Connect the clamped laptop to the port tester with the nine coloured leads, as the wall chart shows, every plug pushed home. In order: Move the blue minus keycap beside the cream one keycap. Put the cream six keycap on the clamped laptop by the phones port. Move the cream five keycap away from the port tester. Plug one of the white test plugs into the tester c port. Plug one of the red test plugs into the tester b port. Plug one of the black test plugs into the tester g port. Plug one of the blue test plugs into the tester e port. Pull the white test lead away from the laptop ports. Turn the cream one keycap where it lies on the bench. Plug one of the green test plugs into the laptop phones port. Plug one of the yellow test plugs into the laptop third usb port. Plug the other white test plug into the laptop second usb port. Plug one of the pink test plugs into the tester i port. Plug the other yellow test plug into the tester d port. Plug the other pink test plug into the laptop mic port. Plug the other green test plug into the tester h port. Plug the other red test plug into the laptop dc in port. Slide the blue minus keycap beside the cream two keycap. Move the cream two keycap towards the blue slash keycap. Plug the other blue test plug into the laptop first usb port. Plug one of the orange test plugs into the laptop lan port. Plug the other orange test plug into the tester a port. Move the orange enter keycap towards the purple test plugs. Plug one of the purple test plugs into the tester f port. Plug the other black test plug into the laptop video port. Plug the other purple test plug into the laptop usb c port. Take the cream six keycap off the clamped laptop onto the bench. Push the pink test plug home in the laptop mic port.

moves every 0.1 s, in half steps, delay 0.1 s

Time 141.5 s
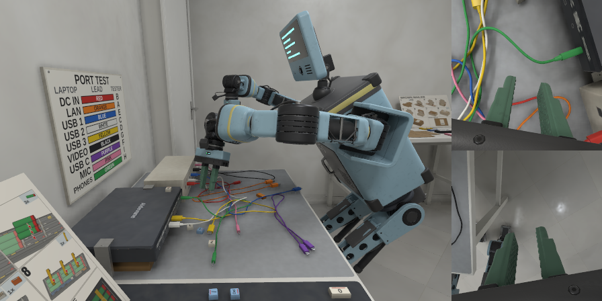C514 R506547580497600499468500595023e559513633 L483579441483594470413499549027e545521399

L517502405500464498500
L514502415500470500500
L511500433498482500500e526502472
L507500452e521496479
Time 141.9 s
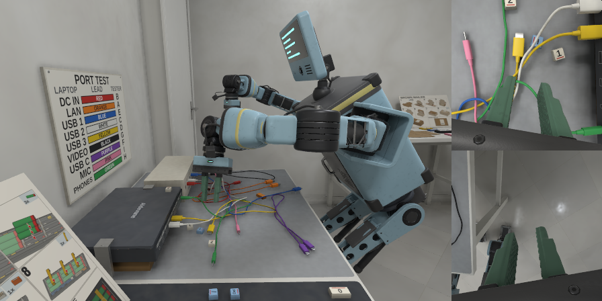C514 R506547580497600499468500595023e559513633 L486580420491594468403500526027e552523391

L504500478
L502502494
hold
hold
L499502490500498500486
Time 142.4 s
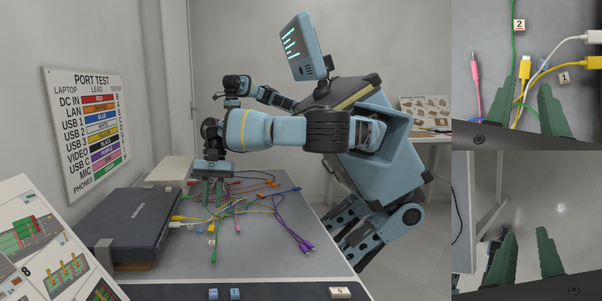C514 R506547580497600499468500595023e559513633 L487580416492594467403500525027e554523389

L496506476500494500500
L494510466500490500500
L495514460500490500500
L497518462500492500500
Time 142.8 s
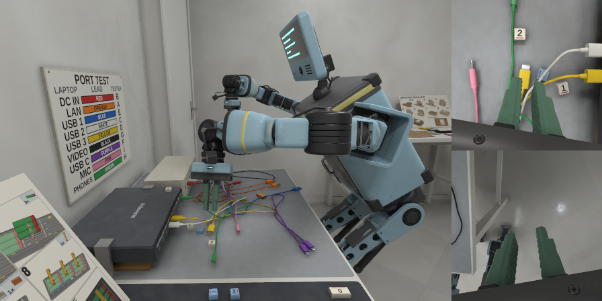C514 R506547580497600499468500595023e559513633 L486581410493594466402500520013e555524388

L496524466500494500500
L496532476
L497540484
L499540490
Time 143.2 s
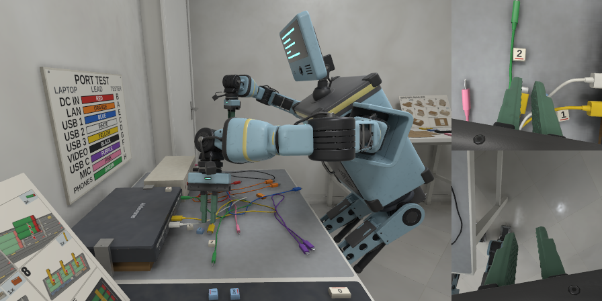C514 R506547580497600499468500595023e559513633 L485587404495594466401500516013e556528386

L499534492e498506500
L498524494
L500514498500500500510
hold
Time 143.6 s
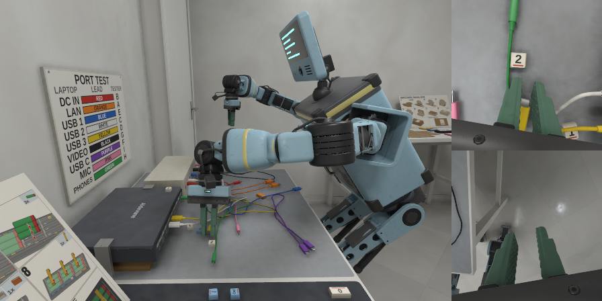C514 R506547580497600499468500595023e559513633 L485594402495594466401500516014e555529386

L500502500
hold
hold
L502500506
L501500512
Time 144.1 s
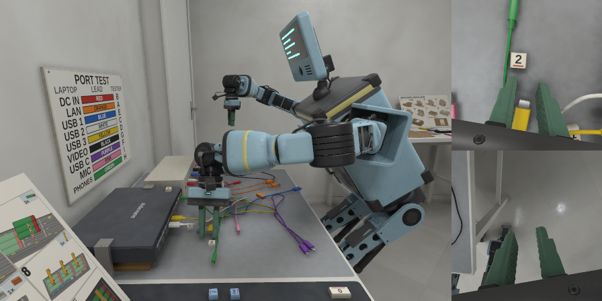C514 R506547580497600499468500595023e559513633 L485595402495594466401500516023e555529386

L503500518
L504500522
L504500524
L504500524
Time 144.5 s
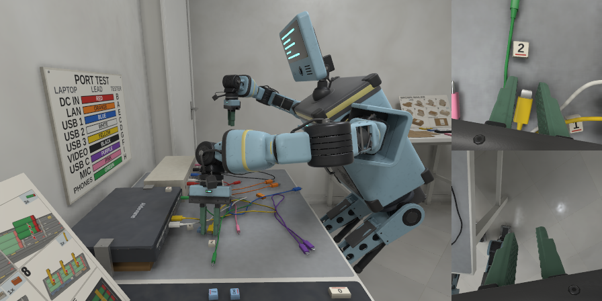C514 R506547580497600499468500595023e559513633 L486595406495594466401500516023e554529387

L503502520
L501502516
L501500510
hold
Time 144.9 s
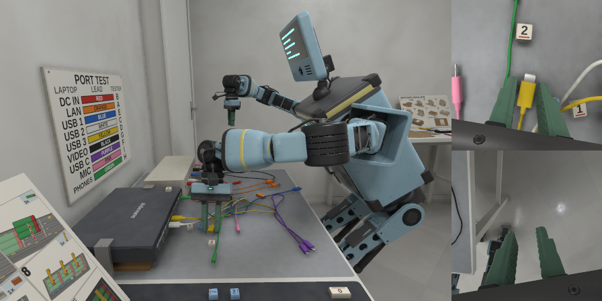C514 R506547580497600499468500595023e559513633 L486595410495594466401500516023e553529389

hold
L500500500500500500477
hold
hold
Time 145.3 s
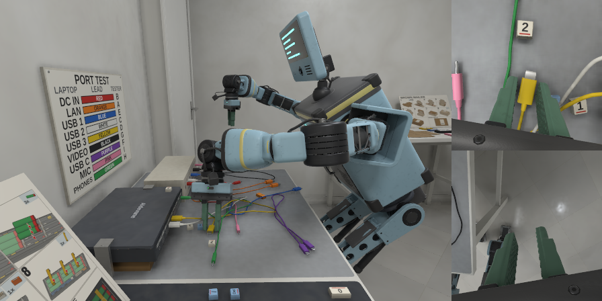C514 R506547580497600499468500595023e559513633 L487595411495594466401500516017e553529389

hold
hold
hold
L500478500
L500454500
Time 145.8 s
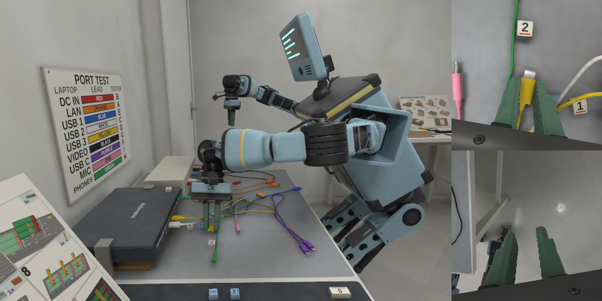C514 R506547580497600499468500595023e559513633 L487593411495594466401501516016e553529388

L500426504500508502500e510466497
L499408510500518500500
L498402522500530500500
L499410538500544498500
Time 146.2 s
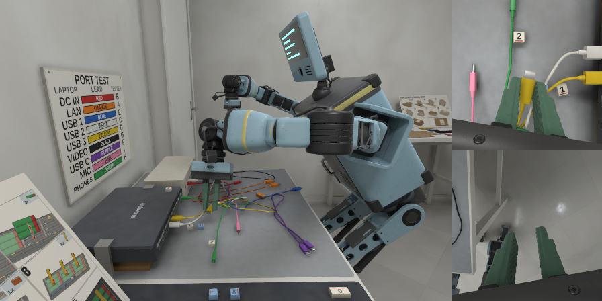C514 R506547580497600499468500595023e559513633 L486574413490594467404500529016e555521388

L494436564500550498500
L488464589500550500500e480474527
L485490601500550500500e472482534
L485504603500552500500e469490536
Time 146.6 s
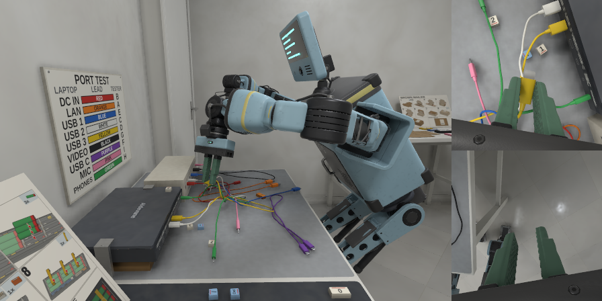C514 R506547580497600499468500595023e559513633 L484565431478594473423500564016e552516393

L483512603500550500500
L481514603502550500500
L479520603502550500500
L477522601500552500500e465510548
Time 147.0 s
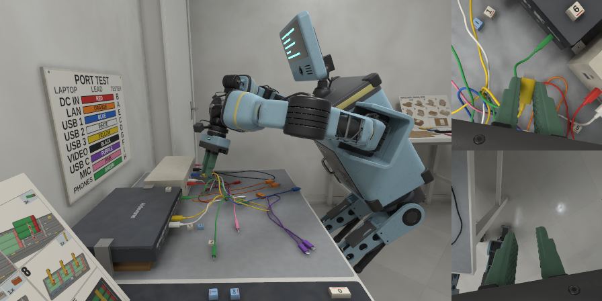C514 R506547580497600499468500595023e559513633 L480568454470594484453500588016e544517402

L477526601500552500500e466504552
L477526601502550500500
L477526601502548500500
L477530597500544500500
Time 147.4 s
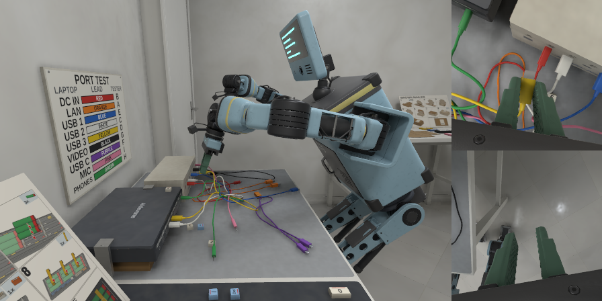C514 R506547580497600499468500595023e559513633 L475574476466594496490500599016e536520414

L474534580500526502500
L474538560
L478534535e485512539
L485526513502500500500
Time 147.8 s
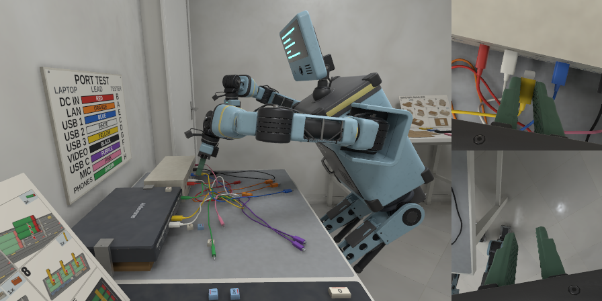C514 R506548580497600499468500595023e559513633 L470582489466594500502501600016e531524426

L492514503
hold
hold
hold
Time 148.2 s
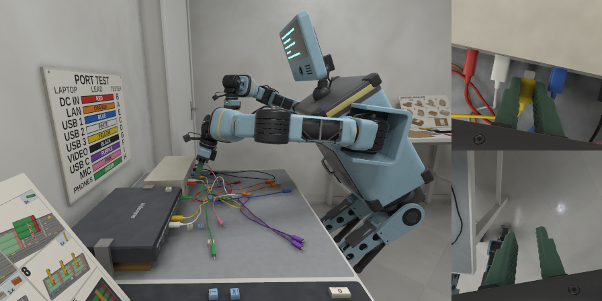C514 R506547580497600499468500595023e559513633 L469584490466594501502500600016e531525427

hold
hold
L498500500
L494500500
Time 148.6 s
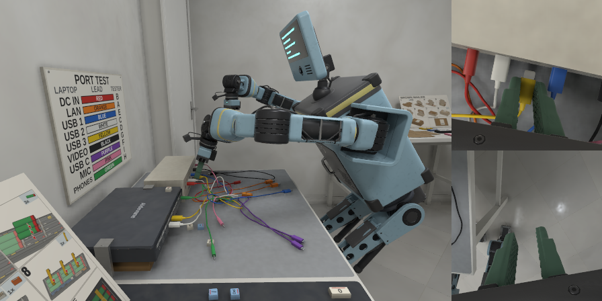C514 R506547580497600499468500595023e559513633 L468584490466594501502500600016e531525427

L492502501498500500500
L492502501
L492502499498498500500
L490502499
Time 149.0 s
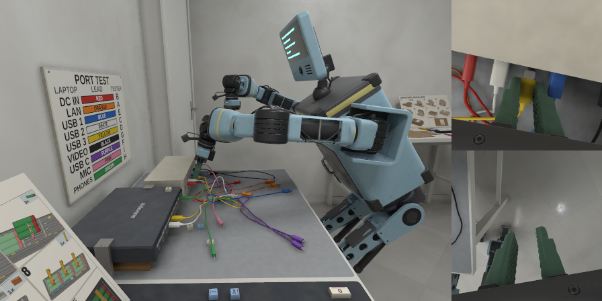C514 R506547580497600499468500595023e559513633 L467584490466594499501501600016e531526428

L490500501
L488500501
L486500501
L484500499
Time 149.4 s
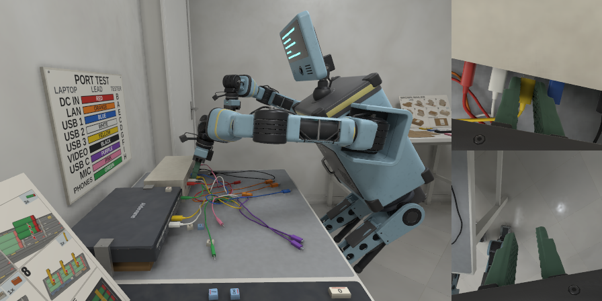C514 R506547580497600499468500595023e559513633 L465584490467594499501501600016e530526430

L480500499
L478500498
L480500499
L484500499
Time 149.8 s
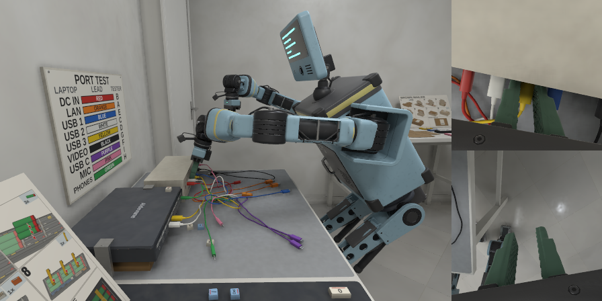C514 R506547580497600499468500595023e559513633 L464584490468595499501502600016e530527431

hold
hold
hold
L490500499
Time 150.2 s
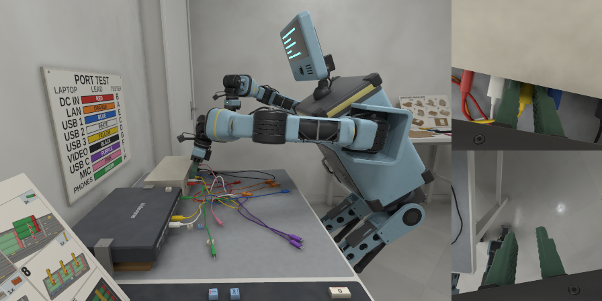C514 R506547580497600499468500595023e559513633 L464584490468595499501502600016e530527431

L496500500500500506510
L496500500500500504507
hold
hold
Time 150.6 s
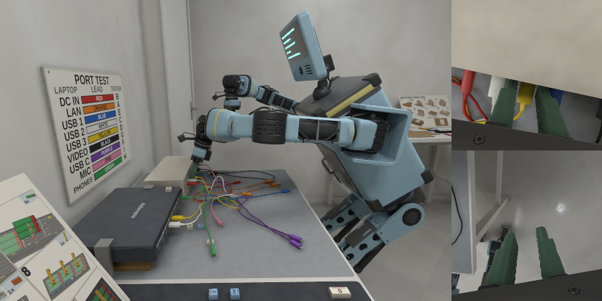C514 R506547580497600499468500595023e559513633 L464584490466594498501502600022e530526431

L496498502
L496484502
L500468498
L515460485502498502500
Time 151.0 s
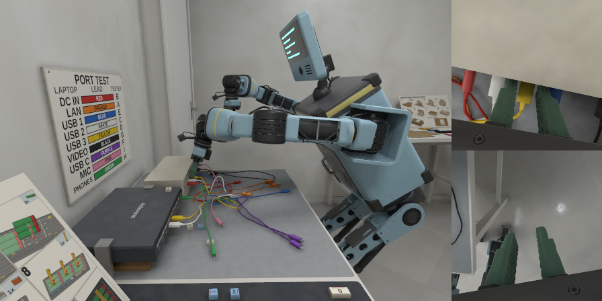C514 R506547580497600499468500595023e559513633 L464581490466594499501502600023e530525430

L534464468502494498500
L546472445500490494500e520476445
L547474425501486490496e529476432
L548474417501484488500e533484428
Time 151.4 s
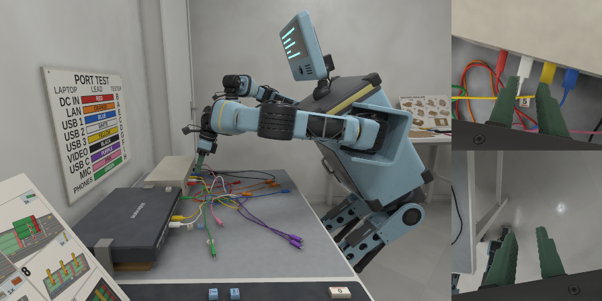C514 R506547580497600499468500595023e559513633 L473574479469595497494501600022e535520418

L550476415501484488500e537486428
L548474415501484490500
L548474415501484490500
L550476415503484488500
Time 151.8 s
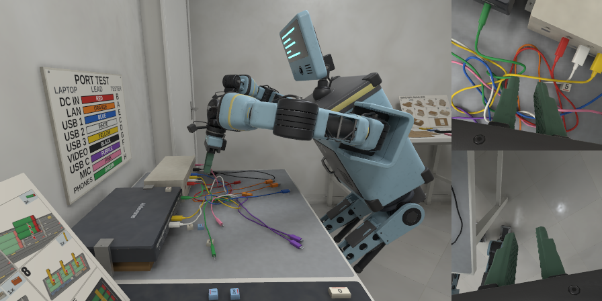C514 R506547580497600499468500595023e559513633 L483568460477597495482501598019e544518402

L548474415503484488500
L548474415503484488500e550492445
L548474417503484488500
L548474417503484490500
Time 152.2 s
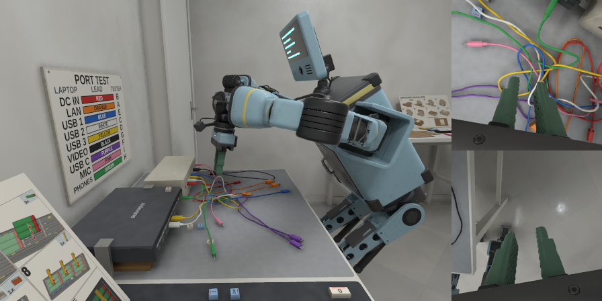C514 R506547580497600499468500595023e559513633 L494563441485599495471500596019e555517389

L546474419503486490500
L543476425503486490500
L539480434503488490500
L530484448502492494500
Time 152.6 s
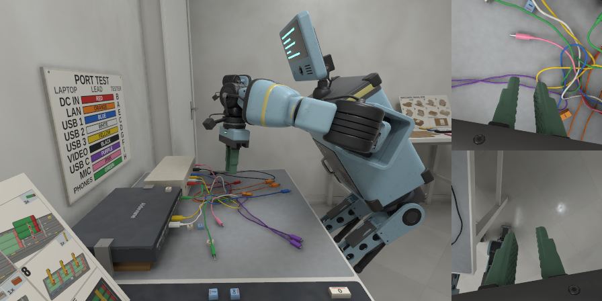C514 R506547580497600499468500595023e559513633 L504557425493600497461500592019e566519380

L519488463
L509494481
hold
hold
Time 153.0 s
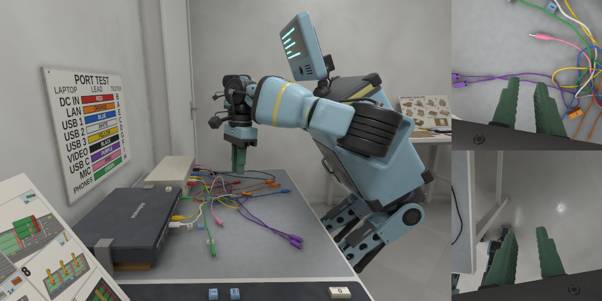C514 R506547580497600499468500595023e559513633 L506556420493600497460500592019e570520377

L494508502498486502500
L488516501498470504500e494494506
L480524505496454506500
L476528504493442508500
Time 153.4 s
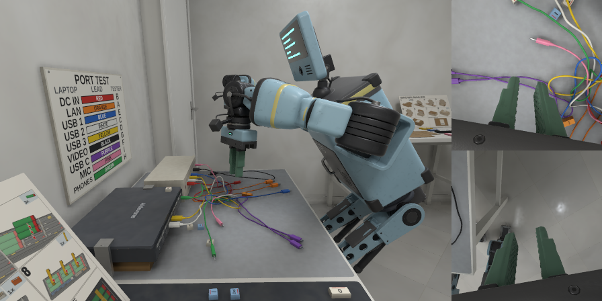C514 R506547580497600499468500595023e559513633 L504559420492599493441501581019e568519379

L474532504491438509500
L474532504491436509500
L476532504491436507500e468494524
L478532504490436505500
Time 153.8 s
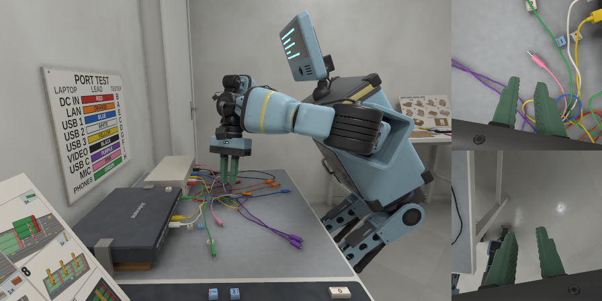C514 R506547580497600499468500595023e559513633 L498566421492598483410501544019e562519383

L478530504490436505500
L478532504490436503500
L478532504488436501500
L480532505488438499500e459500541
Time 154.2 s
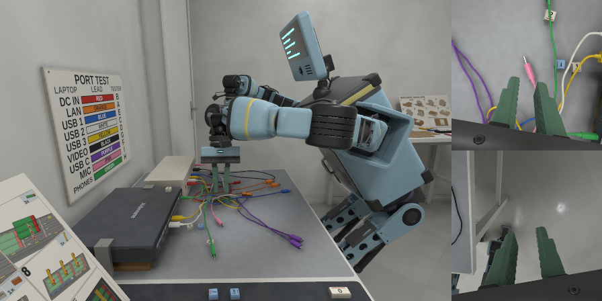C514 R506547580497600499468500595023e559513633 L493573422502596473400501495019e553520390

L482530505490442499500
L484524505492448499500
L488520505494460500500
L492514505496472500500
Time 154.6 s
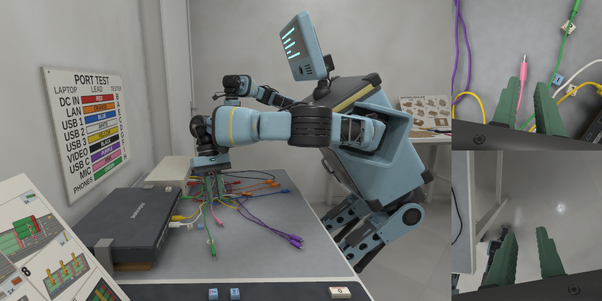C514 R506547580497600499468500595023e559513633 L490579423515594470410501457019e546522398

L496506502498486500500
L498500500498496500500
L500500500
hold
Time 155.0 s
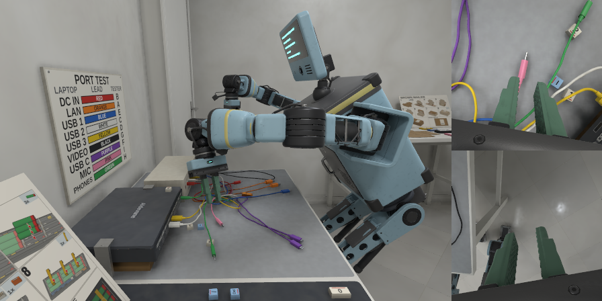C514 R506547580497600499468500595023e559513633 L489580424517594469413500451019e544522400

L502502498
L506508494506500502500
L513518491510500505500
L513532491512500507500
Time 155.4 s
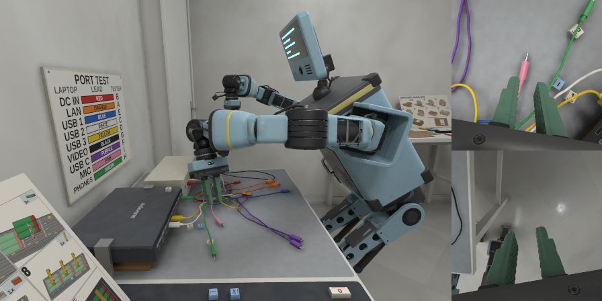C514 R506547580497600499468500595023e559513633 L490582422515595473413500452019e547523396

L509544491512502507500
L507548490508502505500
L507546492e505512490
L504532494
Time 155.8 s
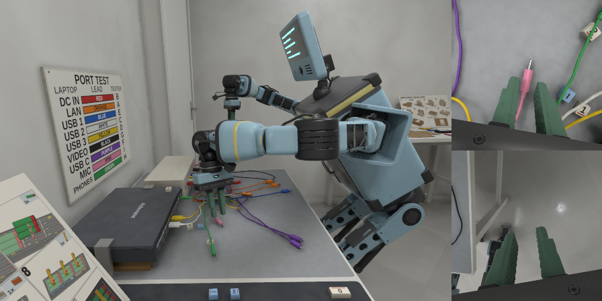C514 R506547580497600499468500595023e559513633 L492592420512597478412500452019e550528392

L502518498
L500508498
hold
hold
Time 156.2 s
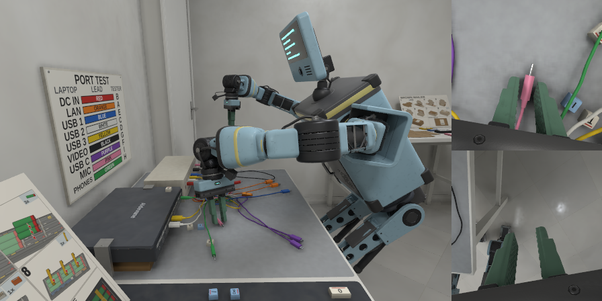C514 R506547580497600499468500595023e559513633 L492594420512597478412500452019e550528392

L500500500500500500481
hold
hold
hold
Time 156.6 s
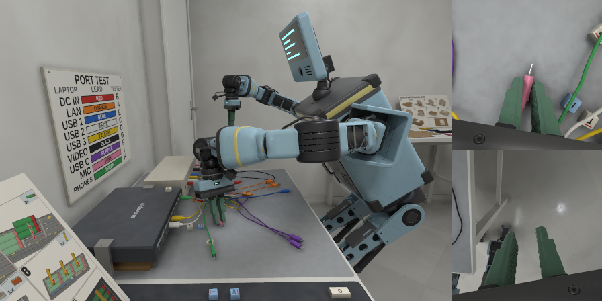C514 R506547580497600499468500595023e559513633 L492594420512597478412500452011e550528392

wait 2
L500492500
L500482500
L500474502500506498500
L500468500500516496500
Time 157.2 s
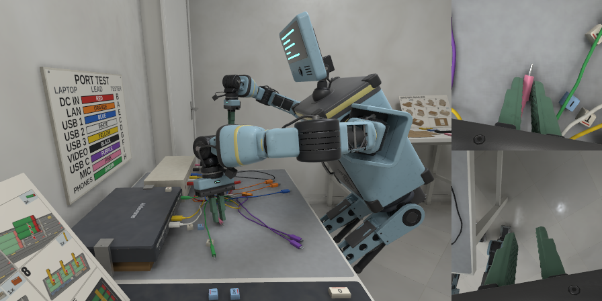C514 R506547580497600499468500595023e559513633 L492592420512597478412500453011e550527392

L498464500501538490500
L496464502503558484500
L494466506501566484500
L491468507497568484500e491478515
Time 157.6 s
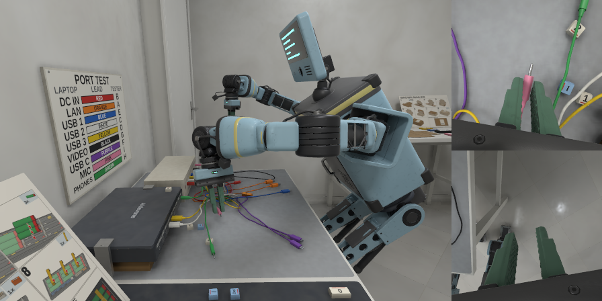C514 R506547580497600499468500595023e559513633 L492584420512596475402508484011e550525393

L485472511495568484500
L477478514495568484500
L473486516493568485500
L473490520491568487500
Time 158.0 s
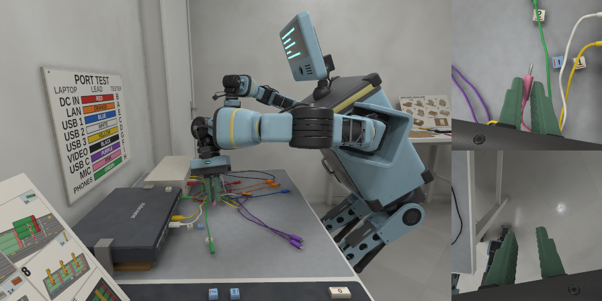C514 R506547580497600499468500595023e559513633 L488578423508594467409520535011e546522398

L470494522489568487500e484486527
L470498522487568489500
L468500522487568491500
L466502522486568493500
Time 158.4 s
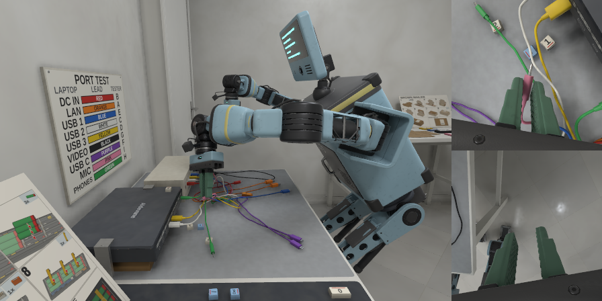C514 R506547580497600499468500595023e559513633 L481577428496590457440532573011e543520403

L467504520486568495500e498496506
L467508520486568497500e500496502
L467512518486562499500e502498498
L469516516488552501500e502502496
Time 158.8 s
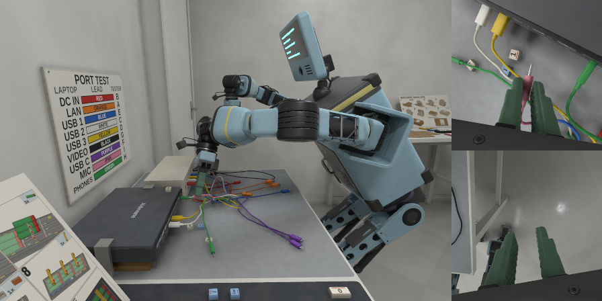C514 R506547580497600499468500595023e559513633 L474579432476586455485543589011e542519404

L477520510492530501500
L483522507
L488516503
L494512500502500500500
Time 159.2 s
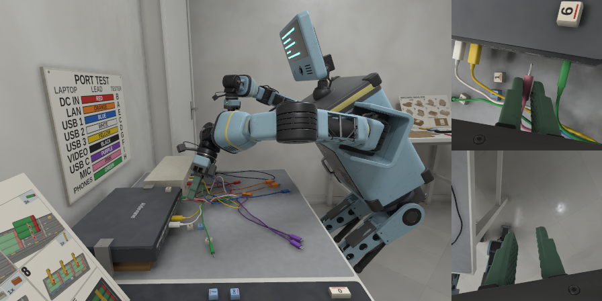C514 R506547580497600499468500595023e559513633 L469583434467583456501547588011e541521406

hold
hold
hold
L500500500502500500500
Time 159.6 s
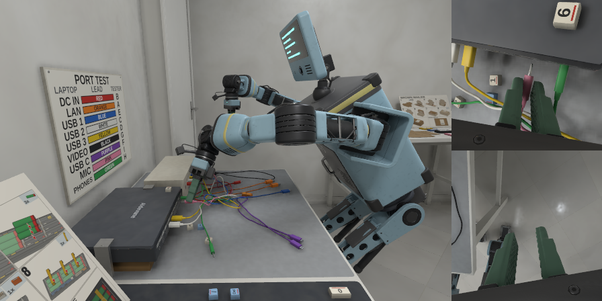C514 R506547580497600499468500595023e559513633 L469584434466584457501546589011e541522405

L498502502512500497500
L494504502522498496500
L492502501516498497500
L490502501506500498500
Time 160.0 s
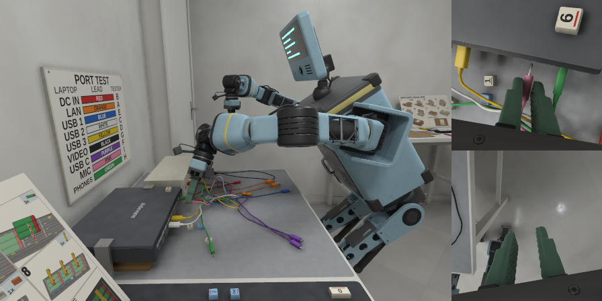C514 R506547580497600499468500595023e559513633 L467584434469589466501536593011e542523403

L490500501
L488500499
L486500499
L484500499
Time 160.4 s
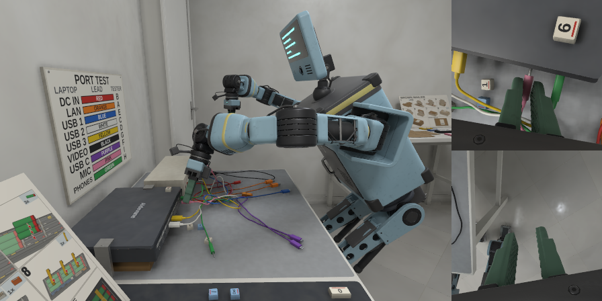C514 R506547580497600499468500595023e559513633 L465584434469589467502536593011e541523405

L486500499
L482500499
L480500499
L478500498
